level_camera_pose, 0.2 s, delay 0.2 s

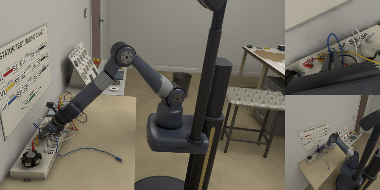R -432 723 1040, -70 70 11, 15 0 99, 10. Base. Camera 794, 3 42 91, 100 -7 0
R392681510430570511515500599010 B500500500

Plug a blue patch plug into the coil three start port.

R392684510430571511515500599000
